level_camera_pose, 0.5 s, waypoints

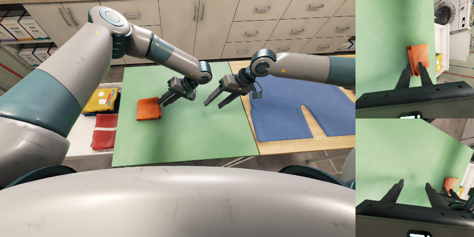R 172 559 357, -42 90 -5, -90 -43 -10, 75. L -80 598 390, -69 72 -8, -71 -70 -8, 26. Base. Head 0 63. Camera 1470, 0 89 45, 100 0 0
R543640339458590495410457490075 L480649347431572492429430492026 B500500500 E500500

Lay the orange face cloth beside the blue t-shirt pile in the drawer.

L471643347453588493413453489026
